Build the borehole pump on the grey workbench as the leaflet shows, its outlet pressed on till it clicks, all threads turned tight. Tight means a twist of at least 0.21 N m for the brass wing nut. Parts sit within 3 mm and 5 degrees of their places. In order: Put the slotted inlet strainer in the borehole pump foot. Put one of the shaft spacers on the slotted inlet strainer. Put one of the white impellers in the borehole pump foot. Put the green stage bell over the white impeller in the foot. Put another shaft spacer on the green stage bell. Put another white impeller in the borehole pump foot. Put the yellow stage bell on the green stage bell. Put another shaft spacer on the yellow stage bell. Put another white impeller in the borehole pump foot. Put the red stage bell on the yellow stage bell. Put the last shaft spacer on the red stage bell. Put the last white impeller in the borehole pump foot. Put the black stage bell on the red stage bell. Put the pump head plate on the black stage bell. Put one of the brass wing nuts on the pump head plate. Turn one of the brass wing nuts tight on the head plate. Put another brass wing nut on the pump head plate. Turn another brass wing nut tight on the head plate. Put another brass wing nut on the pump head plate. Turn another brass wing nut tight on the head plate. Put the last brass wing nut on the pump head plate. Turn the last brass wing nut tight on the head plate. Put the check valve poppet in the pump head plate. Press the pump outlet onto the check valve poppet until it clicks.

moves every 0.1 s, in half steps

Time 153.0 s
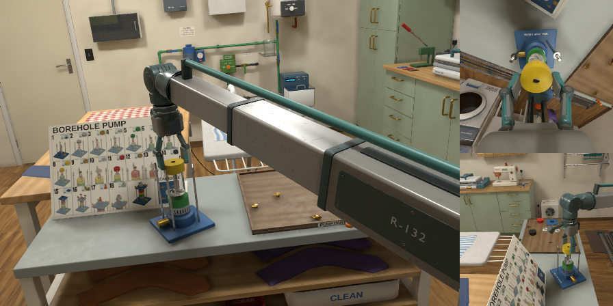C520 R455595502500600500584500554057e469540483

R500544500
R500534500
R500540500
R500550500
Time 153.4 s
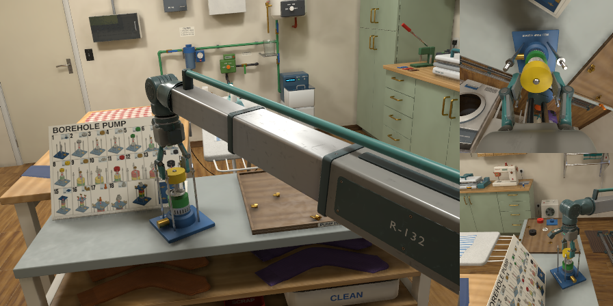C520 R455601502500600500584500554057e469546482

R500558500
R500558500
R500548500
R500536500
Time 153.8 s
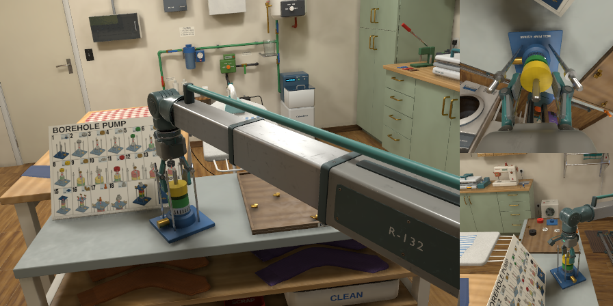C520 R454611502500600500584500554057e469555482

hold
R500508500
hold
hold
hold
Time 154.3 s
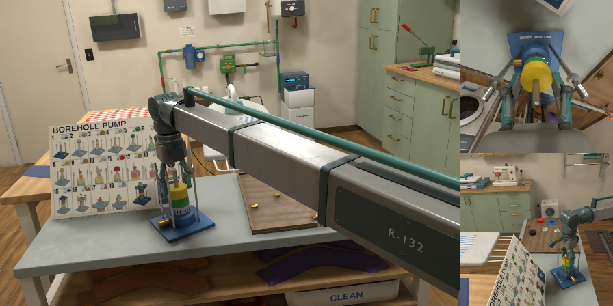C520 R454612502500600500584500554057e469557482

R500500500500500500510
hold
hold
hold
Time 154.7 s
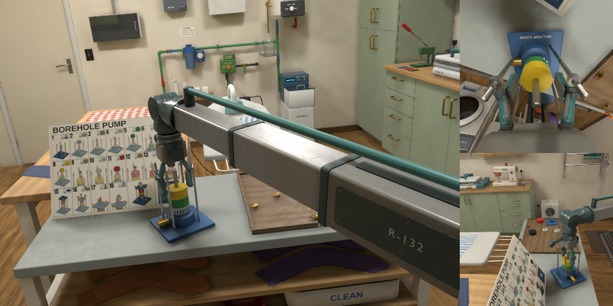C520 R454612502500600500584500554067e469557482

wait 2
R500488500
R500470500
R500438500
R502410498
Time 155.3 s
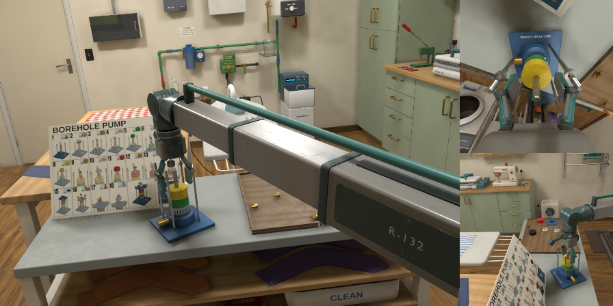C520 R454608502500600500584500554067e469553482

R513386499
R529382496500502500500
R565406493500506500500
R600442490500510500500
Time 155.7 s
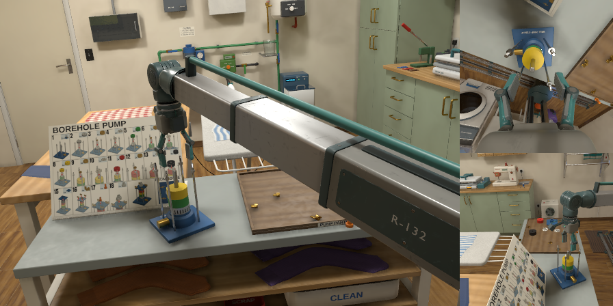C520 R457592502500600500585500553067e473537482

R627478488500512500500
R640500487500512500500
R640516485500510500500
R640526487500510500500
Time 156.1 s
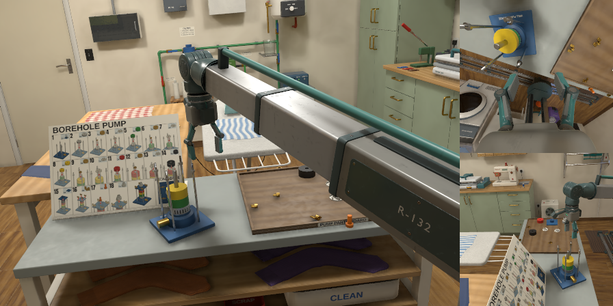C520 R480588500500600500588500547067e493535479

R637534488500512498500
R637540488500512498500
R635542488500512498500
R635544488500510500500
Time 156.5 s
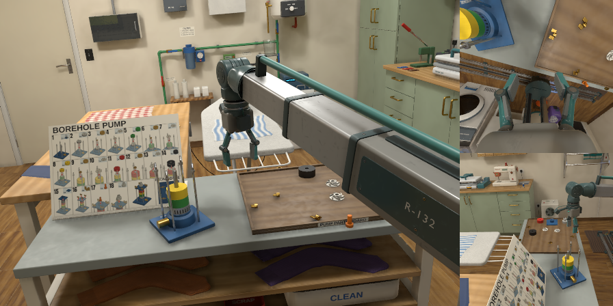C520 R503594498500600500591500541067e514541475

R635544488500510500500
R635544488500512500500
R634544485500512498500
R634544485500512498500
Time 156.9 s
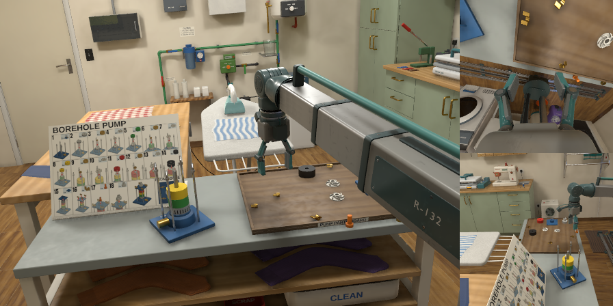C520 R526601495500600500594500535067e534548472

R634544487500510498500
R635544488500512500500
R635544488500512500500
R635542488500512500500
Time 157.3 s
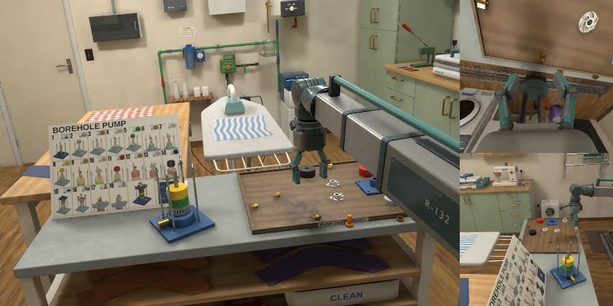C520 R548609493500600500596500529067e554554469

R635542488500510498500
R635544488500510498500
R636544486500512498500
R636544486500512500500
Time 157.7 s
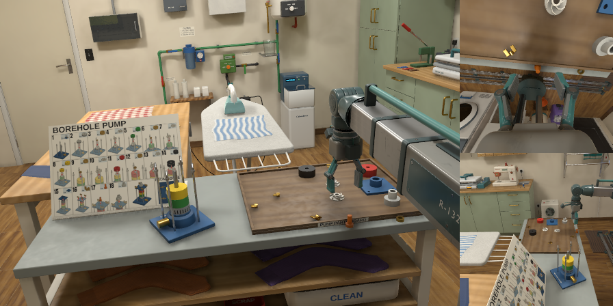C520 R571616491500600500597500523067e573561466

R635544488500512500500
R634544487500510500500
R627540488500510498500
R615538488500510498500
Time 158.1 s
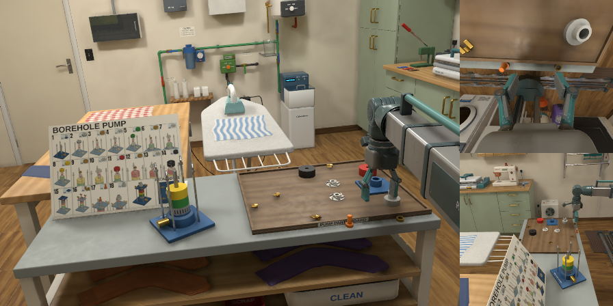C520 R593623489499600500599501516067e592567464

R590528490500508498500
R562520495
R533510497
hold
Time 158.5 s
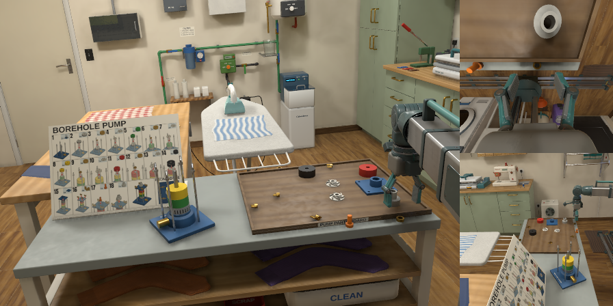C520 R605627488500600501599500513067e603570462

hold
hold
hold
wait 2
R498512502500502500466
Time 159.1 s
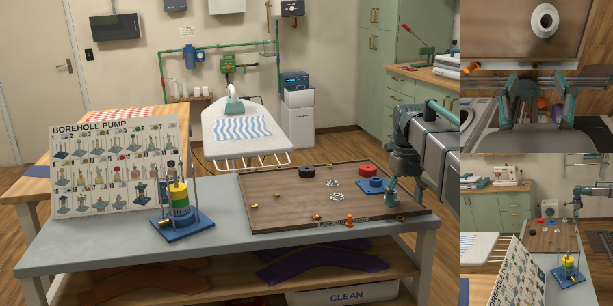C520 R606627487500600501599500513067e603570462

R498526502
R498544502
R498552502
R498550502
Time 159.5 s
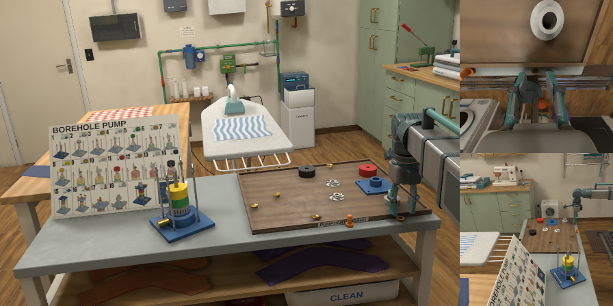C520 R606633488500600501599500512037e602575463

R498542502
R500526502
R500514500
hold
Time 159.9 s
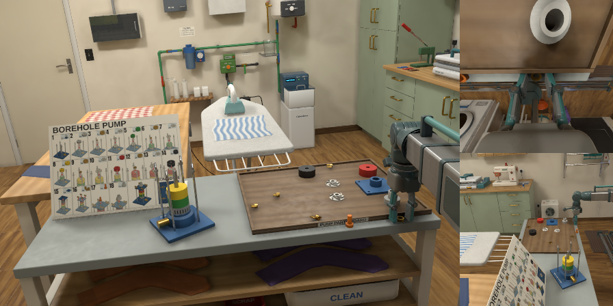C520 R606639488500600500599500512033e602580463

hold
hold
R500500500498500500482
hold
hold
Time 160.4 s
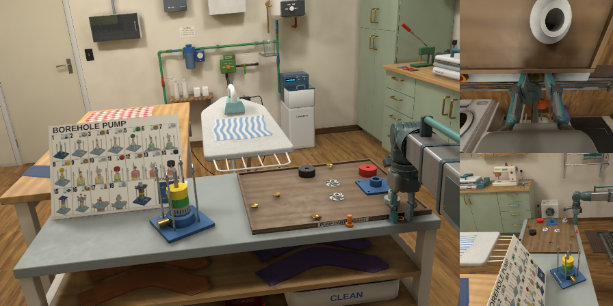C520 R606639488500600500599500512031e602580463

hold
hold
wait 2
R500500500500500500494
hold
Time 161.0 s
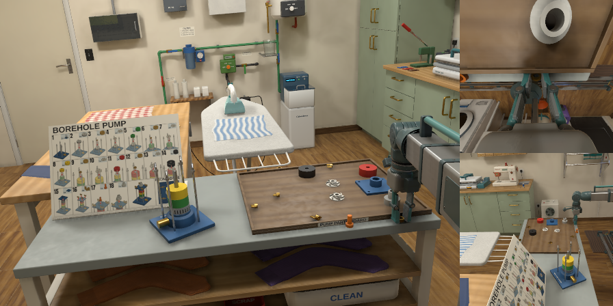C520 R606639488500600500599500512019e602580463

hold
hold
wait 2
R500486500
R500470500
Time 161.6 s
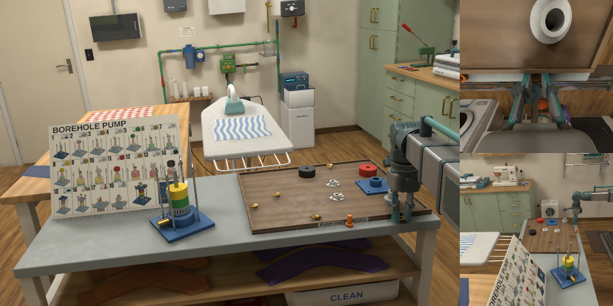C520 R606638488500600500599500512019e602580463

R494438501
R484414501500498500500
R454402505500496500500
R423406506500492500500
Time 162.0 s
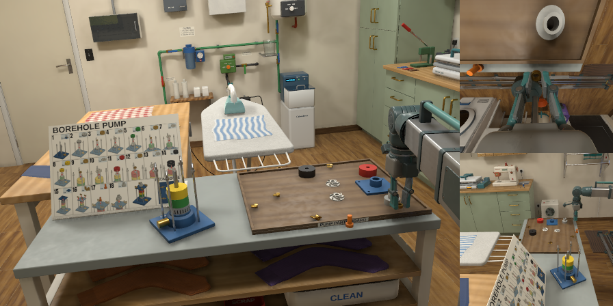C520 R603626488501600500599500513019e600569463

R394424510500490500500
R375442510500490502500
R365456512500490502500
R363462512500488502500
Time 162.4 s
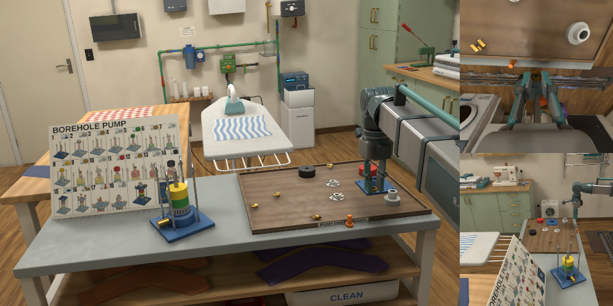C520 R584615490500600500598500518019e584560465

R361462511500488500500
R363462512500488500500
R363462512500488502500
R363462512500488502500
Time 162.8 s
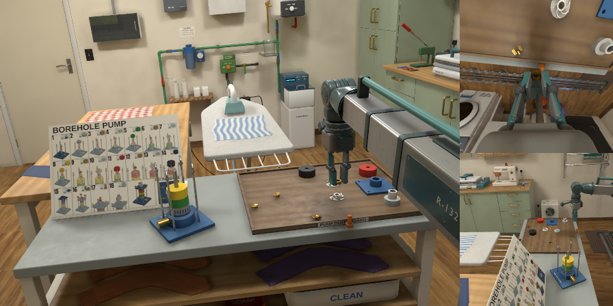C520 R561609492501600500597499525019e564554467

R363462512500488502500
R363460512500490500500
R363462512500490500500
R363462512500488502500
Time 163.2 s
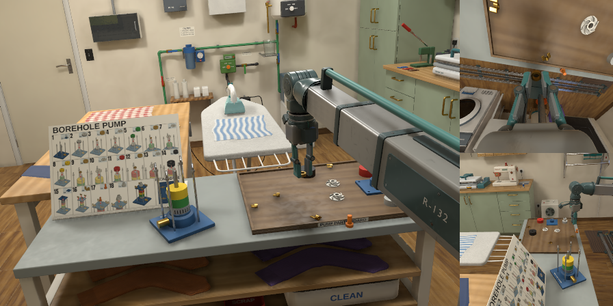C520 R538602494501600500595499531019e544549470

R363462512500488502500
R363460512500488502500
R363462512500488500500
R363462512500488500500
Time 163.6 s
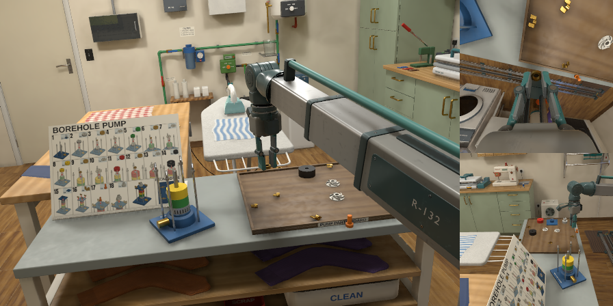C520 R515596496501600500593500538019e524543474

R363462512500488500500
R361462511500488502500
R361464511502490502500
R361468511502490502500
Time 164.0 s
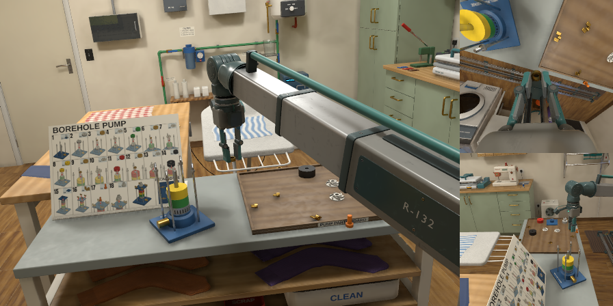C520 R492589498500600500590500544019e503537477

R360476513500488500500
R360484513500488500500
R365494512500488500500
R378502509500490502500
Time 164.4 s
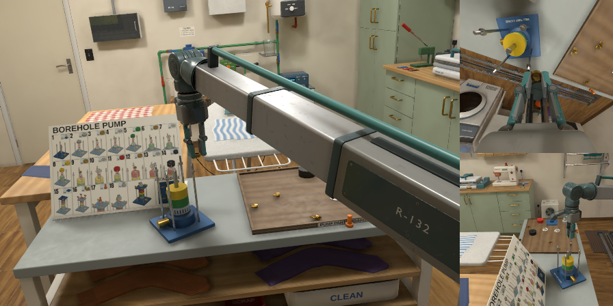C520 R469586500501600500587499550019e482534480

R405504506
R434504504500496502500
R465502503
R485500501500498500500
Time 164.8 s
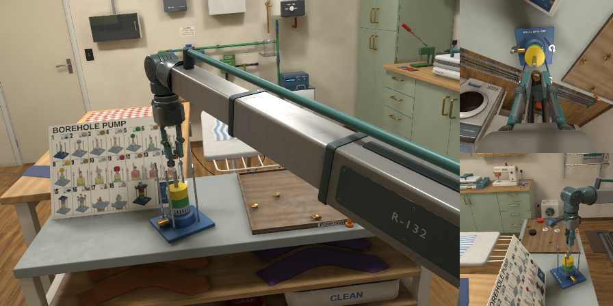C520 R456587502500600500585500553019e470534482

R496500501
hold
hold
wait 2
R500512500
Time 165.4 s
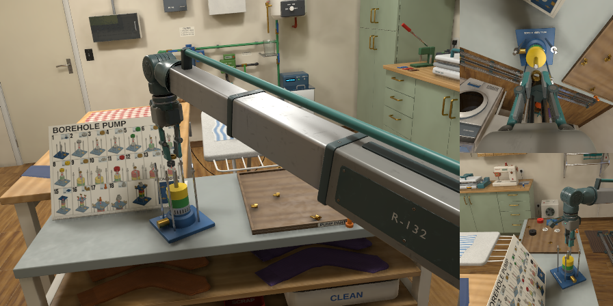C520 R455587502500600500585500553019e469534482

R500524498
R500540498
R500546500
R500544500
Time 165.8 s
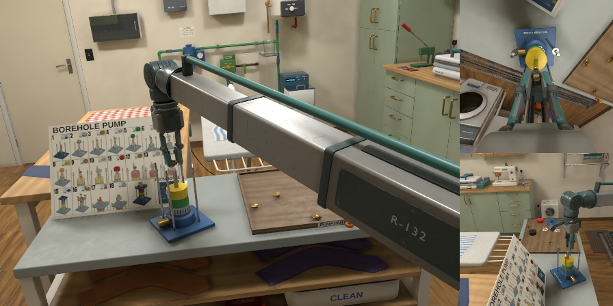C520 R455592501500600500585500553019e470539482

R500538500
R500538500
R500544500
R500554500
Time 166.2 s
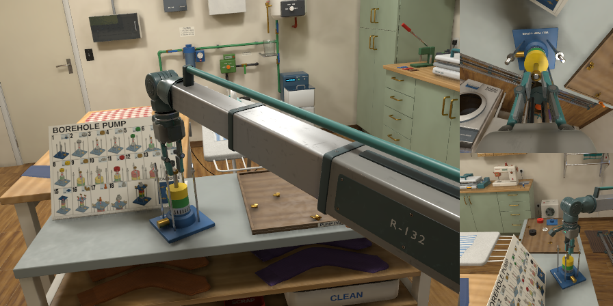C520 R455598501500600500585500553019e470545482

R500558500
R500550500
R500534500
R500520500
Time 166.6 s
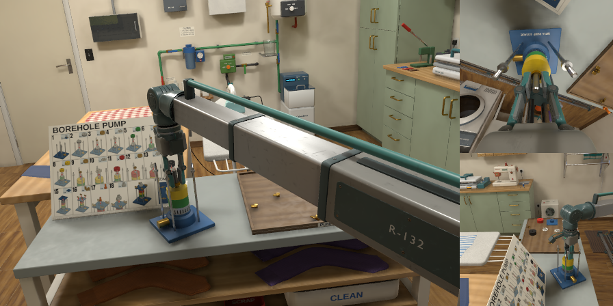C520 R455607501500600500585500553019e470552481

hold
hold
hold
R500500500500500500510
hold
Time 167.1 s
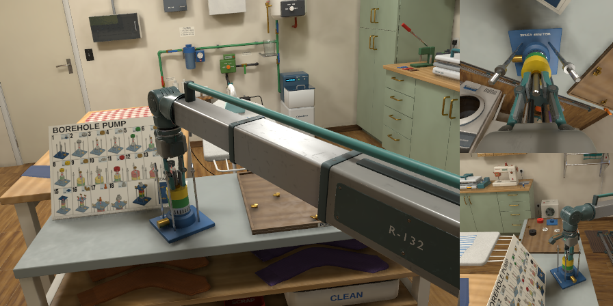C520 R455608501500600500585500553019e470553481

hold
hold
hold
hold
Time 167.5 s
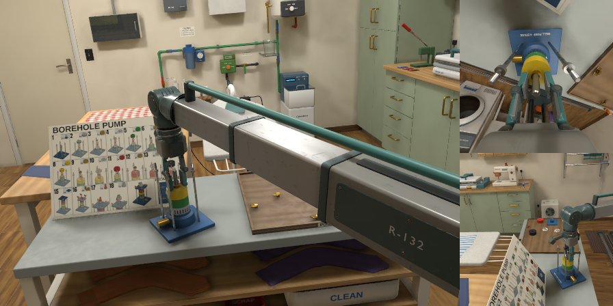C520 R455608501500600500585500553029e470553481

R500486500500500500528
R500470500
R500438500
R504414501
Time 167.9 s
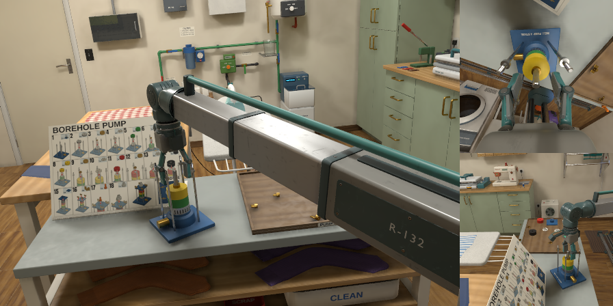C520 R455602501500600500585500553057e470550481

R525398505
R553400511
R588430519
R613464524
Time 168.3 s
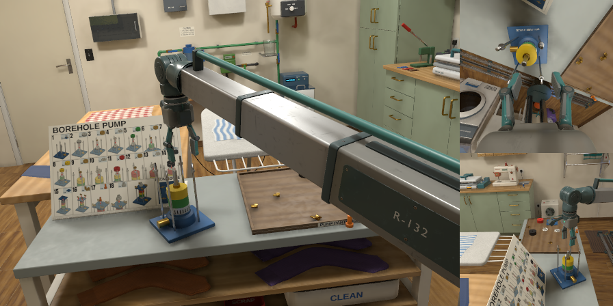C520 R462588503500600500585500553057e476536483

R631496528
R637514529
R635530529
R633540528
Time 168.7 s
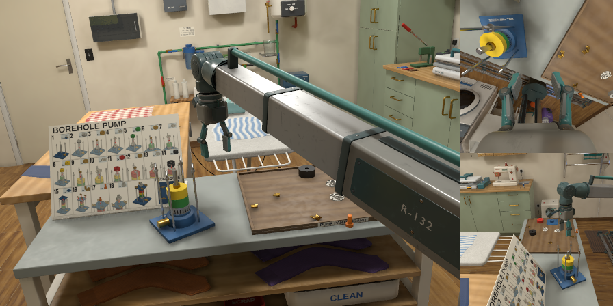C520 R487590508500600500585500553057e496536486

R632548526
R630552525
R628554523
R628556525
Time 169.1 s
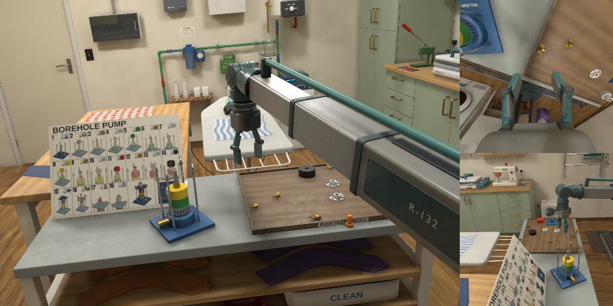C520 R508598512500600500585500553057e515544489

R628554523
R630554525
R630554523
R630554525
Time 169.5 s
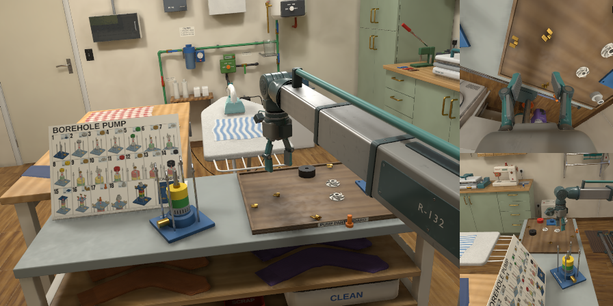C520 R530608516500600500585500553057e534552492

R628554525
R628556525
R628554523
R628554523
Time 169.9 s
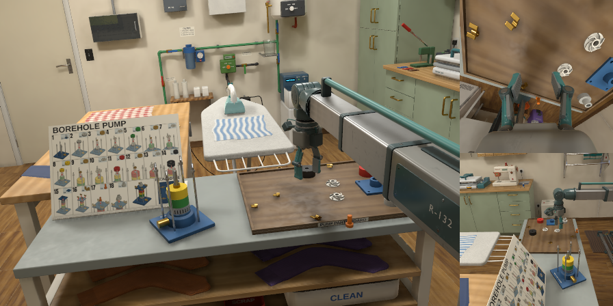C520 R551617520500600500585500553057e553560495

R622552522
R610546521
R585536516
R559526510
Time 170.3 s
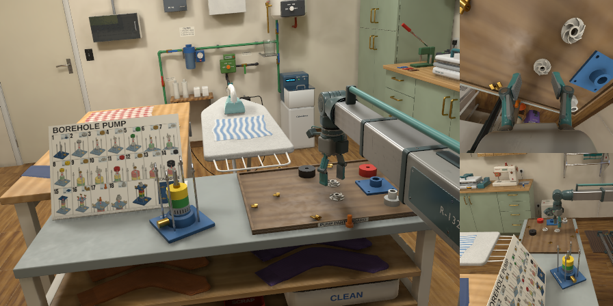C520 R569624523500600500585500553057e570567498

R531512507
R516506503
hold
hold
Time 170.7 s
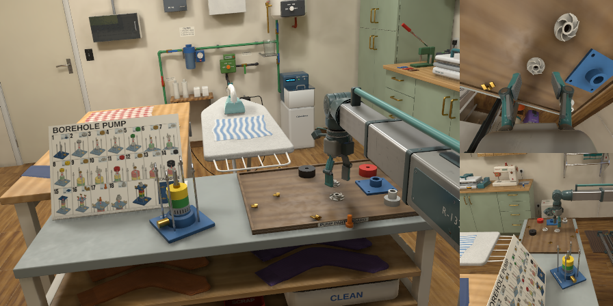C520 R572625524500600500585500553057e573569499

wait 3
R498508500
R498516500
R498532500
R498542500
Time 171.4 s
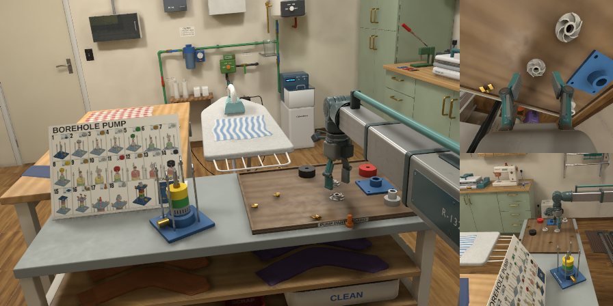C520 R571629524500600500585500553057e573571499

R500546500
R500542500
R500536500
R500530500
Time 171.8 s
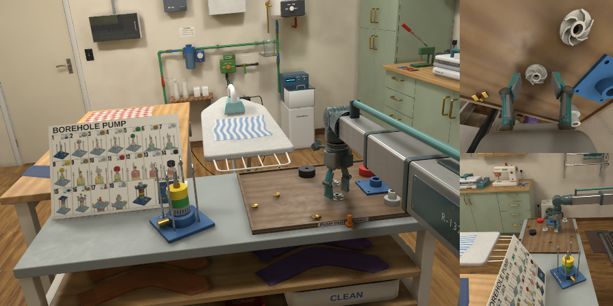C520 R571636524500600500585500553057e573577499

hold
R500508500
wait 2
R500500500500500500482
hold
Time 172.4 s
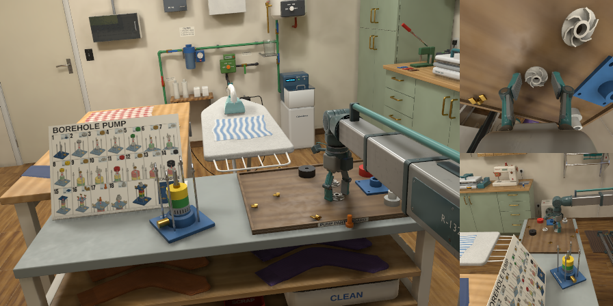C520 R571637524500600500585500553057e573579499

hold
hold
hold
hold
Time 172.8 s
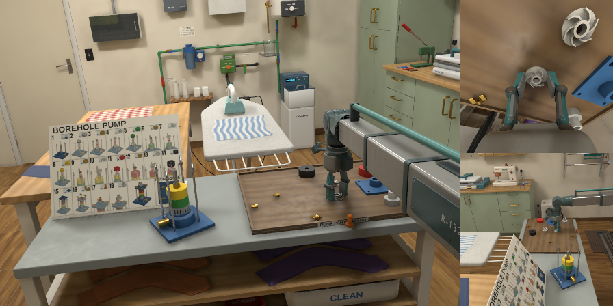C520 R571637524500600500585500553042e573579499

hold
R500500500500500500496
hold
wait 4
R500488500
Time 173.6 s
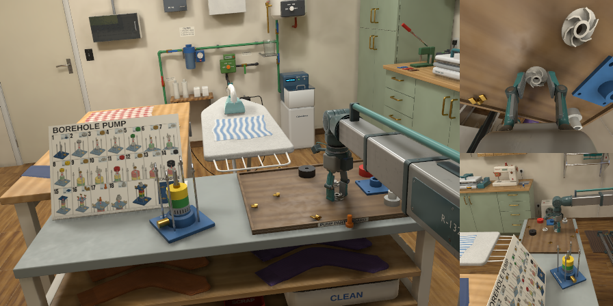C520 R571637524500600500585500553041e573579499

R500472500
R496442499
R486418497
R463404492
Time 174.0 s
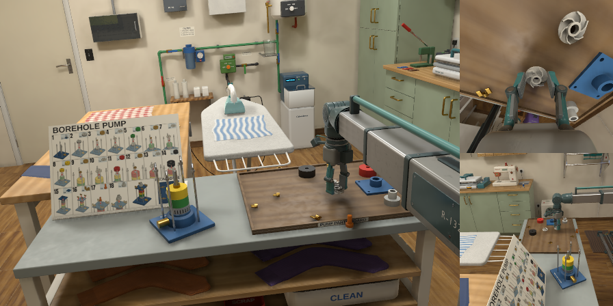C520 R571630524500600500585500553041e572572499

R437402489
R408416483
R388432478
R378446476
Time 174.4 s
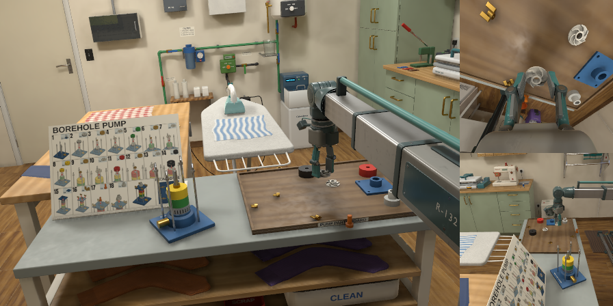C520 R558615521500600500585500553041e561559497

R374452476
R374454477
R372452475
R372454475
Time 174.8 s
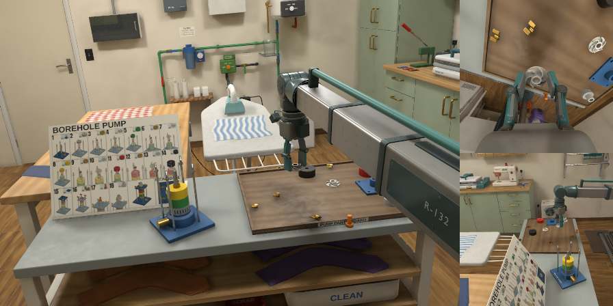C520 R537607517501600500585500553041e542552493

R372454475
R374454477
R374452477
R374454476
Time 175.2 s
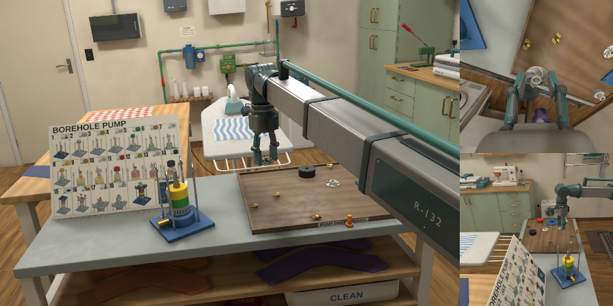C520 R516599514501600500585500553041e524545490

R372452475
R372454475
R372456477
R370462477
